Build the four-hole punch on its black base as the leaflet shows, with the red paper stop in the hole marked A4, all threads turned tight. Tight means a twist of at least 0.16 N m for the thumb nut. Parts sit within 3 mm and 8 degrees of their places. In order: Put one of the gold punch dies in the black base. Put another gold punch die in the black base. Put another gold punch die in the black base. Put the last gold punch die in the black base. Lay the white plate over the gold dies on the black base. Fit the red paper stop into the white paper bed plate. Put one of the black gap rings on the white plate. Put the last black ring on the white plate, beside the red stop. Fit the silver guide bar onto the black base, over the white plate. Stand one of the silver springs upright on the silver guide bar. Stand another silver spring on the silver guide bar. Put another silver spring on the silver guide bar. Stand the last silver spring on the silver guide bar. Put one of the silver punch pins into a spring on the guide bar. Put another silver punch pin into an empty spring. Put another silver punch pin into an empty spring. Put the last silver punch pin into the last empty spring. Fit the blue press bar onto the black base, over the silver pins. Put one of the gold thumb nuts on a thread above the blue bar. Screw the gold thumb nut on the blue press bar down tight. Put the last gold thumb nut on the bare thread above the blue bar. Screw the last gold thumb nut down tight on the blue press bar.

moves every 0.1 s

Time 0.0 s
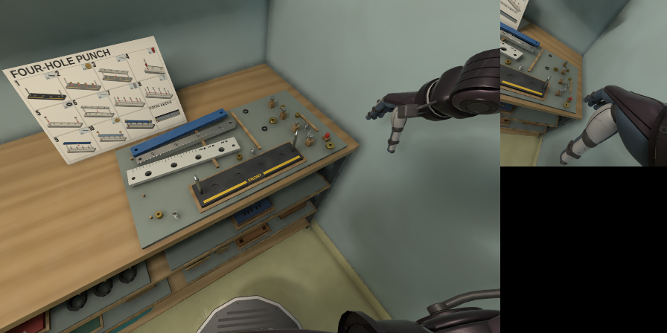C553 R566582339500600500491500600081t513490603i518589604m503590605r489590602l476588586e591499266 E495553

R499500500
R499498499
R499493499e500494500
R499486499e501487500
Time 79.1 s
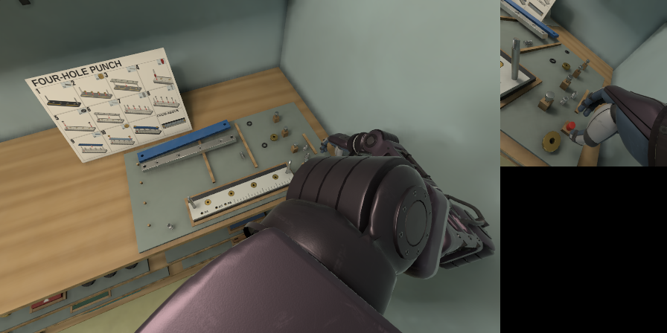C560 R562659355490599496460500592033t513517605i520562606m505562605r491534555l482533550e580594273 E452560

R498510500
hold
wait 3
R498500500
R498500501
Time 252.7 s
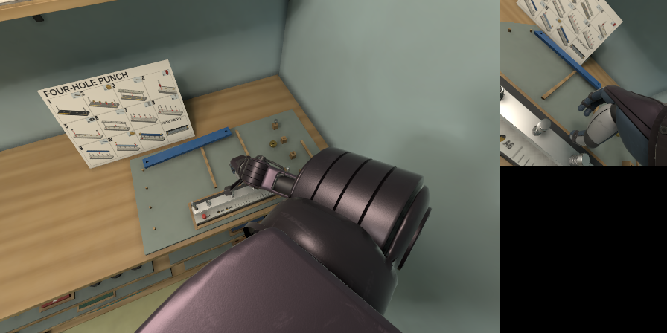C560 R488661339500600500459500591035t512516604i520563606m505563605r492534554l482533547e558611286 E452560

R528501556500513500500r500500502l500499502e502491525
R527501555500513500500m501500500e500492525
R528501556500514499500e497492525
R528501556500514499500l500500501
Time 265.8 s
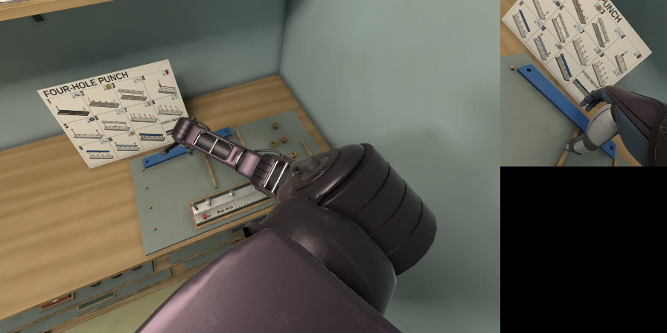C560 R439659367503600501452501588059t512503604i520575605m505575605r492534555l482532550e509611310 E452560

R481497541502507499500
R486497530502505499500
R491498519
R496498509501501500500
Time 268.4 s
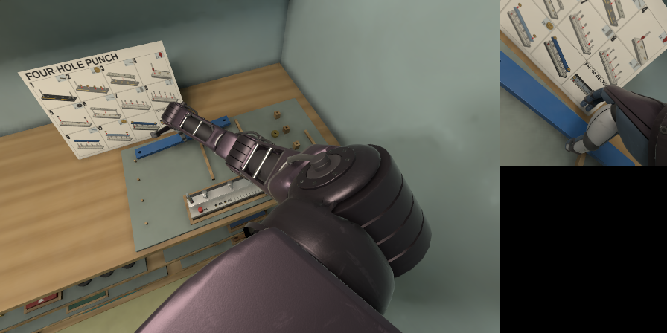C560 R434658379504600502458500591059t512503604i520575605m505575605r492534555l482532550e496602317 E452560

R501506499t500505500i500496500m500495500
R501512498
R500515498t500505500i500495500m500495500
R500512498t500505500i500495500m500495500
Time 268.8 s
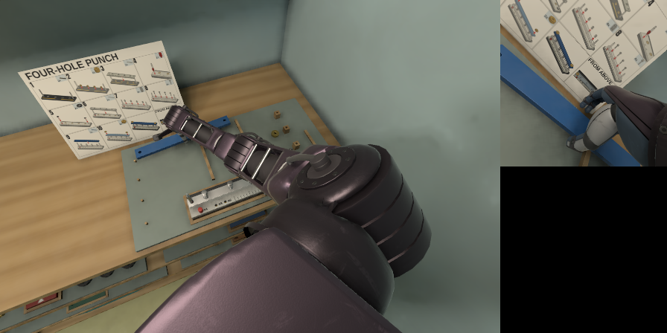C560 R434662379504600502458500591051t512507604i520571605m505570605r492534555l482532550e495602316 E452560

R500508499t500505500i500495500m500495500
R500504499i500495500m500495500
Rt500504500i500495500m500495500
Rt500504500i500495500m500495500
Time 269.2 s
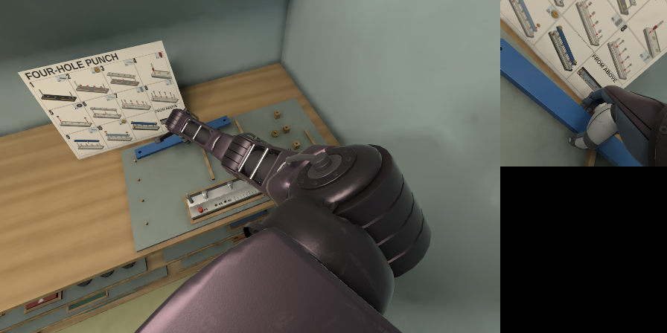C560 R434664379504600502458500591040t512512604i520565605m505565606r492534555l482532550e493602316 E452560

Rt500504500i500495500m500499500
Rt501500500i500499500m500499500
Rt501507499i499497499m500496498
Rt501514498i499493499m500492498r500500498l501501498
Rt501518496i499490498m500490497
Rr500500497
Rt501518496i499490498m500489497l500500498
Rr500500498
Rr500500498l500500498
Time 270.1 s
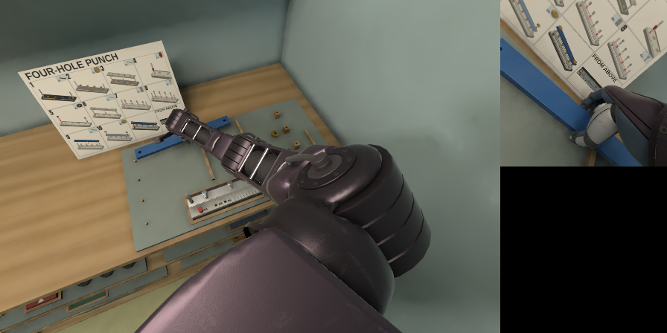C560 R434664379504600502458500591035t513515604i520563605m505563605r492534552l482533547e493602316 E452560

R500497498r500500498l500500498
R500490498e499490500
R500481499r500500498l500501498e498480500
R499471499500500500500e499473501
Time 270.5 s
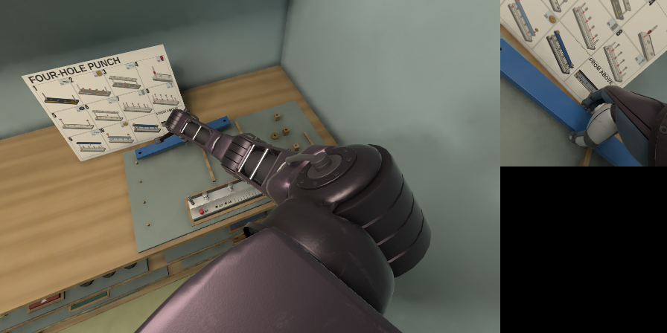C560 R434665378504600502458500591035t513515604i520563605m505562605r492534549l482534544e493603315 E452560

R500467498e502476501
R500467499r500501498l500501499e503477502
R501471499e502477501
R500479499e498476500
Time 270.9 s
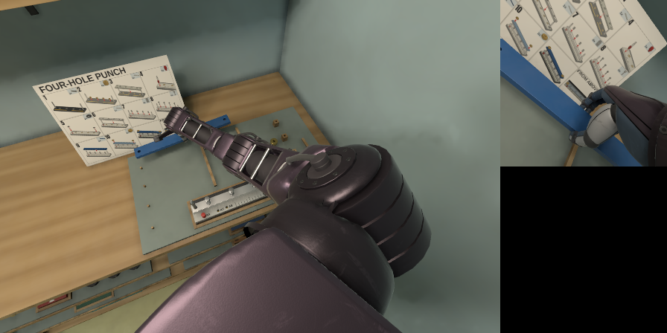C560 R434662378504600502458500591035t513515604i520563605m505562605r492535548l482535543e494603316 E452560

R500488498e496482500
Rr499501499e497491500
hold
hold
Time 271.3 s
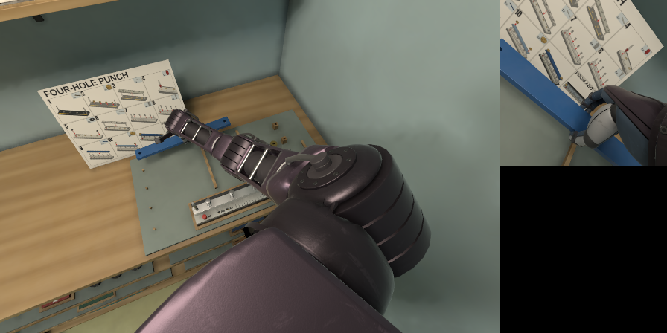C560 R434665378504600502458500591035t513515604i520563605m505562605r491536547l482535543e493602315 E452560

hold
R500497499
R502497497
R506496493
R513494487
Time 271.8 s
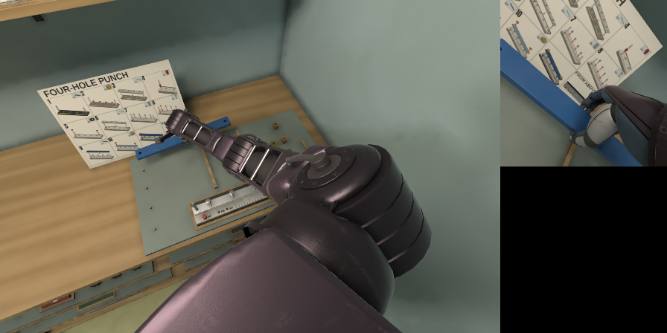C560 R435664378504600502458500591035t513515604i520563605m505562605r491536547l482535543e495603315 E452560

R520492480500501501500
R528490473
R535489466
R540487462500501501500
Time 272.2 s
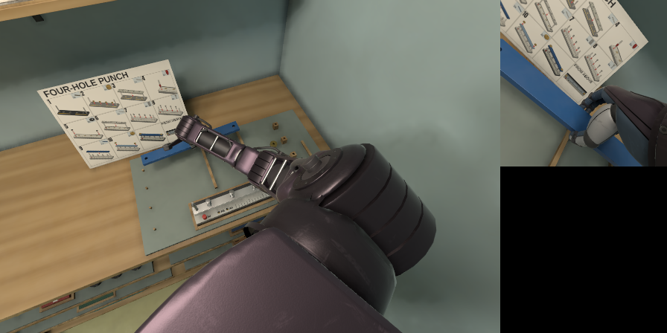C560 R445661369503600502459500591035t513515604i520563605m505562605r491536547l482535543e510611310 E452560

R543486459
R544486458e556509481
R544487457499501500500e554504481
R544487458499501501500e553500479
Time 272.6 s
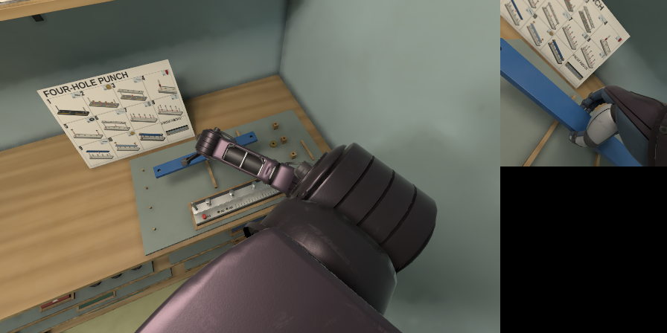C560 R461656353502600502460499591035t513515604i520562605m505562605r491536547l482535543e532615302 E452560

R544487458e552496476
R543487459499501500500e550492475
R543488459499501500500e548489474
R540489461e545486474
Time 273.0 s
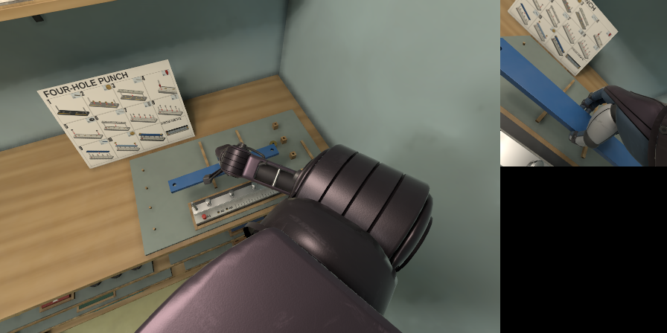C560 R478651338501600501461499592035t513515604i520562605m505562605r491536547l482535543e551613292 E452560

R535493466500501500500e540486475
R526498474500501500500e529487479
R516504484e518492485
R507507492e509496492
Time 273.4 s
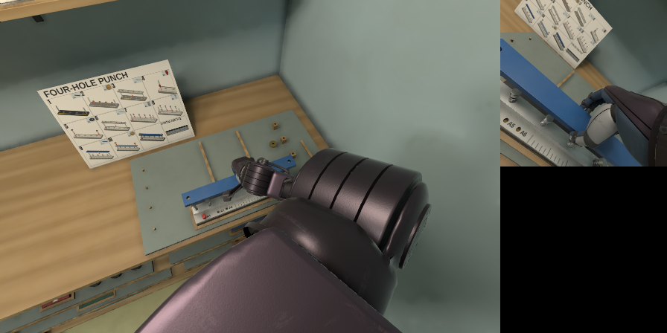C560 R489650328500600501461499592035t513515604i520562605m505562605r491536547l482535543e563608284 E452560

R502508497
R500506499
hold
R499500499
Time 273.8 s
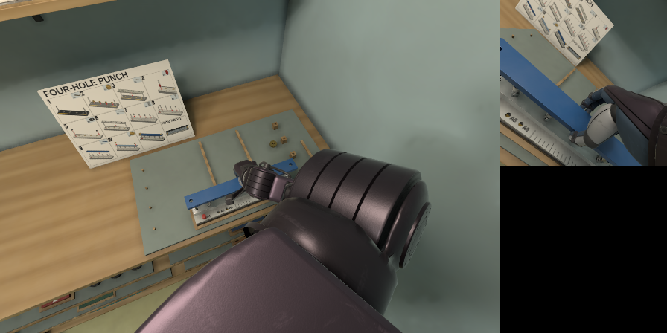C560 R491653327500600501462499592035t513515604i520562605m505562605r491536547l482535543e564608283 E452560

hold
hold
hold
hold
hold
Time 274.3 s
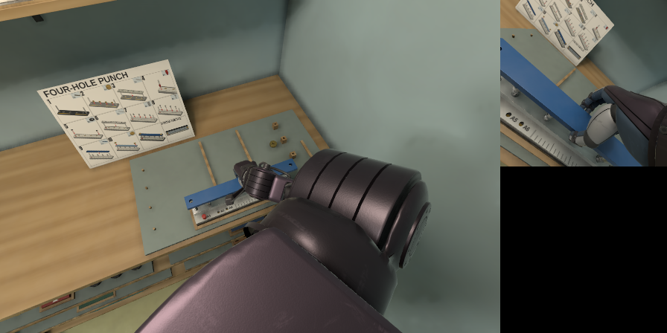C560 R490653327500600501462499592035t513515604i520562605m505562605r491536547l482535543e564608283 E452560

R498499500
hold
hold
Rt500518496i500491498m499490497r500501500
hold
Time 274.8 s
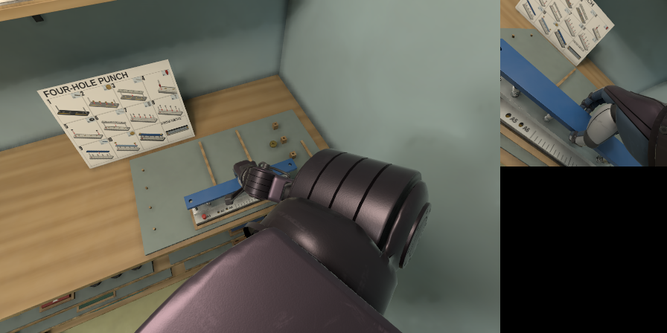C560 R490653327500600501462499592035t513515604i520562605m505562605r491536547l482535543e564608283 E452560

hold
R499500500499500500500
R499501501
R499502501499500500500
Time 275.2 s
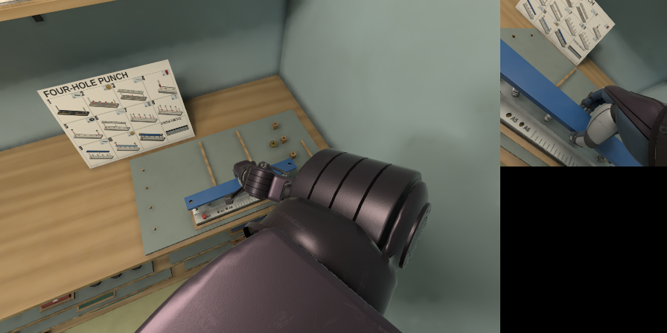C560 R490654327500600500462500592035t512515604i521562605m505562605r491536547l482535543e563608283 E452560

R499503500
R499504499
R499505499
R499505499
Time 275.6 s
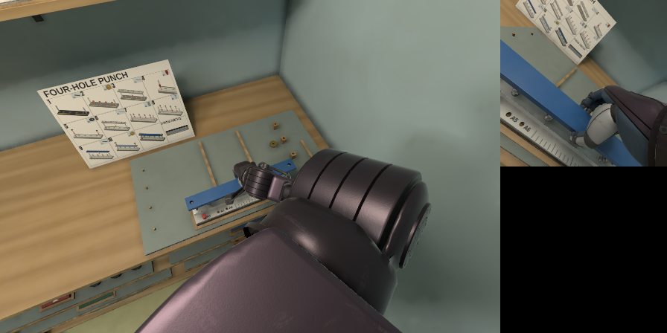C560 R490656327500600500462500592035t512515604i521562605m505562605r491536547l482535543e563608283 E452560

R499498499
hold
hold
hold
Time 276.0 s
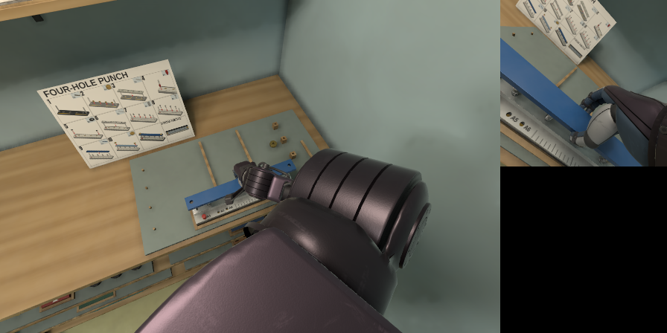C560 R490656327500600499462501592035t512515604i521562605m505562605r491536547l482535543e563608283 E452560

hold
hold
R499496500
R499494500
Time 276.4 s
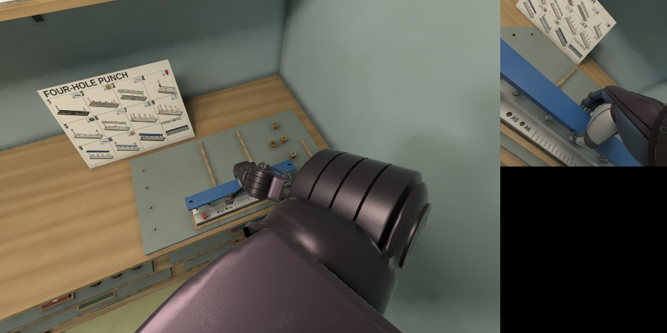C560 R490655327500600499462501592035t512515604i521562605m505562605r491536547l482535543e563608283 E452560

R499493500
R499493499
Rt502519496m500491498
hold
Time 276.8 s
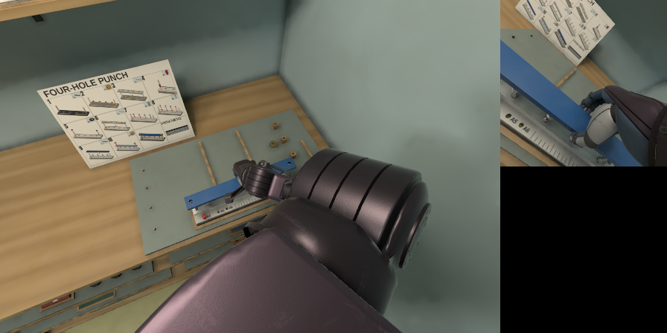C560 R490653327500600500462500592035t512515604i521562605m505562605r491536547l482535543e563608283 E452560

hold
hold
R500500500500501500500
R500501500500502499500
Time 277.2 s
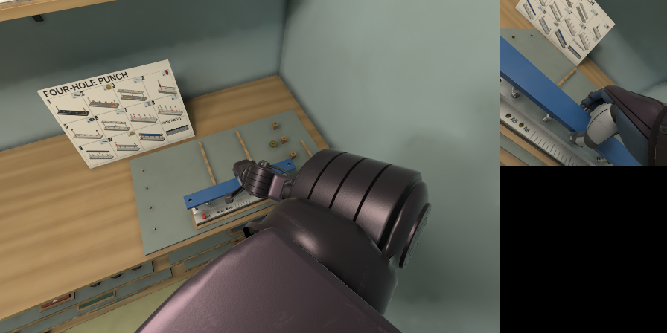C560 R490653327500600500462500592035t512515604i521562605m505562606r491536547l482535543e563608283 E452560

R500503500
R499504500
R499504500
R499505500
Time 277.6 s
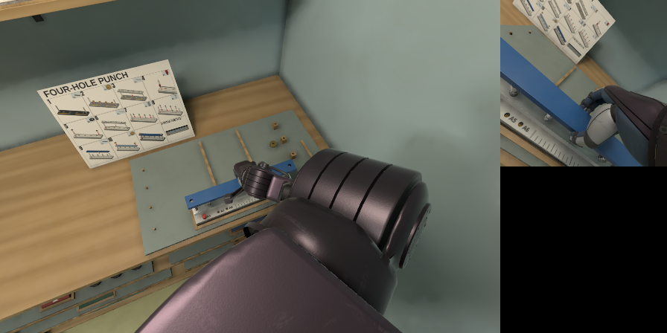C560 R490655327501600499463501593035t512515604i521562605m505562606r491536547l482535543e563609283 E452560

R499505499
R499504499
R499504499
R499505499
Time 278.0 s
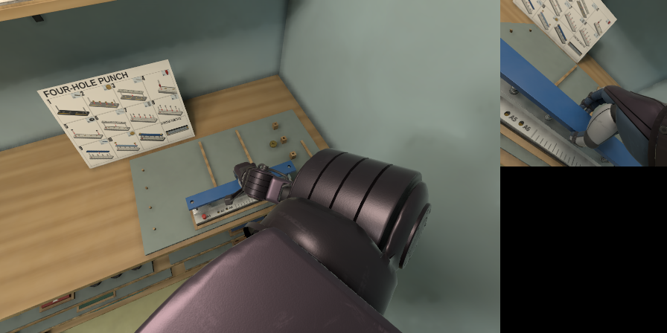C560 R490658327501600500463501593035t512515604i521562605m505562606r491536547l482535543e562609282 E452560

R499505499
R499504500t503519496i498491499m500490497
R499504500
R499498499
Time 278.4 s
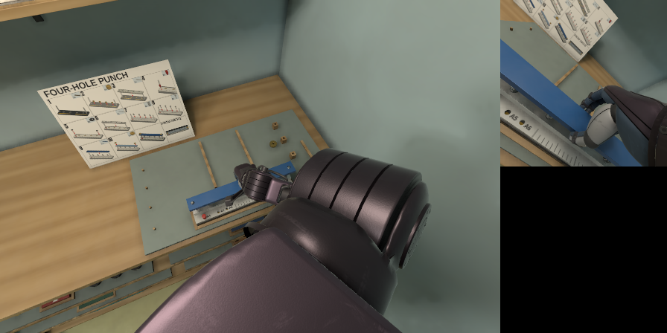C560 R490659328501600500463501593035t512515604i520562605m505562606r491536547l482535543e562610282 E452560

hold
R499499500
hold
hold
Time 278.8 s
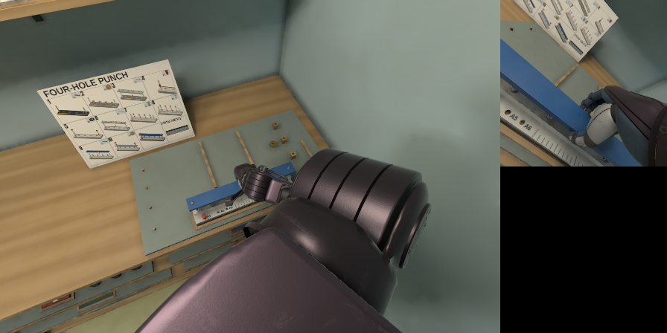C560 R490659327501600499463501593035t513515604i520562606m505562606r491536547l482535543e562610281 E452560

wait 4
R500499500
hold
R499499500
R499499499
hold
R500499498
hold
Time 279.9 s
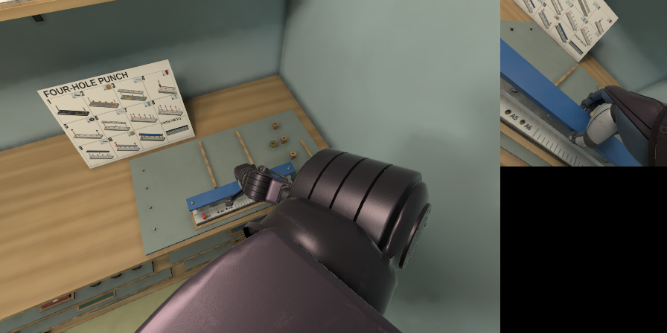C560 R490659327501600500463501593035t513515604i520562606m505562606r491536547l482535543e562610281 E452560

R500499499
R500500500
hold
R499500500500500500500
hold
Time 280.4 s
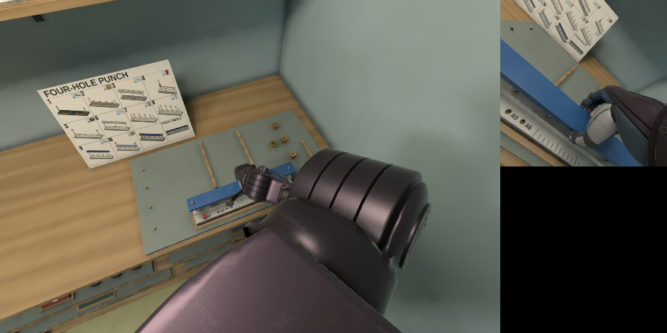C560 R490660327501600499463501593035t513515604i520562606m505562606r491536547l482535543e562610281 E452560

R500500499
R500502499
R500503499
R499503500
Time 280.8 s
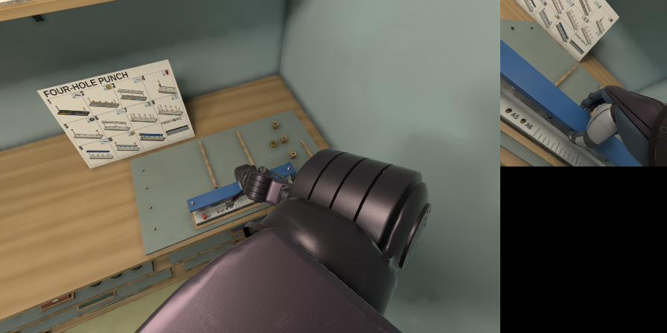C560 R490661327501600499463501593035t513515604i520562606m505562606r491536547l482535543e562610281 E452560

R499503500
R499503500
hold
hold
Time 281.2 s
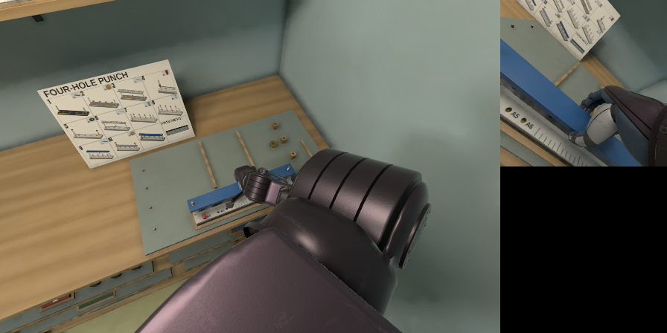C560 R490662327501600499463501593035t513514604i520562606m505562606r491536547l482535543e561610281 E452560

Rt501518496i500492498m499491497
R500499499t500509499i500496499m500496499
Rt500499500i500501500m500501500
R500498499t500497500i499502500m500502500
R500495499t500496500i499504500m500504500
R500486499500502500500t500495500i500507500m500506500r500499502l500499502
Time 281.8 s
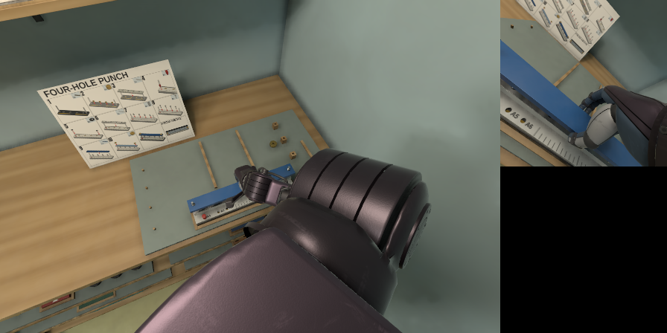C560 R490661327501600500463501593040t513512604i520565606m505565606r491536547l482535543e562610281 E452560

R503477499500505500500t500498500i500505500r500498503l500498503
R515474499500511500500i500502500m500502500r500498506l501498503
R529478498500517500500r500500504l501499504
R540489498500520500500r500500502l500500503
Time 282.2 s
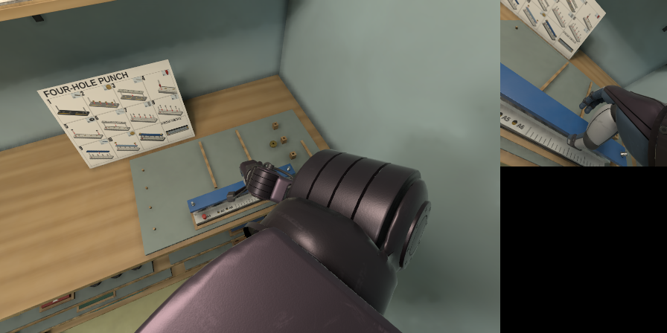C560 R496653327500600499475501597047t513509604i520569606m505569606r492534552l482533547e565608278 E452560

R545500497500520500500r500500502e519488474
R547507497500520499500l500500502e518486472
R547508497501521499500r500500502e515487472
R546508499501521499500e511488473
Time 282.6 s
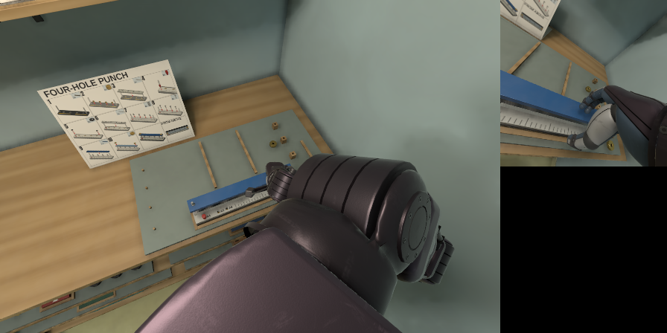C560 R514654326500600499502501600047t513510604i520569606m505569606r492534554l482533550e571603267 E452560

R546508501500520500500r500500501e509490476
R545508506500520499500e506492483
R544508511500520499500
R542507518500520499500
